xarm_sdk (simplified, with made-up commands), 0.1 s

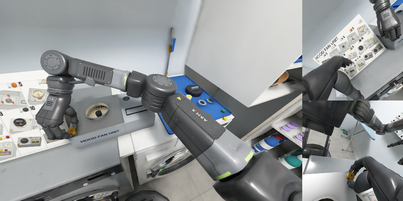R 419 162 108, 1 -1 -100, -84 54 -1, 19, tips 14 30 124, 24 65 125, 6 63 124, -10 40 64, -21 39 58. L 332 422 203, 0 0 -100, -100 9 0, 96, tips 15 12 123, 21 -106 124, 4 -106 125, -13 -107 122, -28 -104 102. Base. Head -20 35. Camera 143 -26 444, 69 -28 -67, -34 -94 5
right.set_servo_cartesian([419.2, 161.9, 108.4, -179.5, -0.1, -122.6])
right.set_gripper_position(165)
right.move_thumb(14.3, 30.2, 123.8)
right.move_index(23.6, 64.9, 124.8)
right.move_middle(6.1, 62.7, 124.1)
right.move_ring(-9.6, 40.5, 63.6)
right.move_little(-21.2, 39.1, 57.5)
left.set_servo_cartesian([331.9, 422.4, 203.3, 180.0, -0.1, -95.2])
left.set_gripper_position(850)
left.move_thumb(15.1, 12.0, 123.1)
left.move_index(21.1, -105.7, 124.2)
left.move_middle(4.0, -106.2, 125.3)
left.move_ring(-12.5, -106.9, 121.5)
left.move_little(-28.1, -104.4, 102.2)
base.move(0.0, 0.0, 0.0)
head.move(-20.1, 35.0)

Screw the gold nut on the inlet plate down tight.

right.set_servo_cartesian([418.7, 160.6, 109.3, -179.9, 0.1, -151.6])
right.set_gripper_position(32)
right.move_thumb(15.9, 40.2, 121.1)
right.move_index(22.7, 59.8, 123.5)
right.move_middle(6.4, 59.9, 123.1)
right.move_ring(-9.7, 40.5, 60.6)
right.move_little(-20.1, 39.0, 55.8)
left.set_servo_cartesian([332.0, 421.4, 203.9, 180.0, 0.0, -95.2])
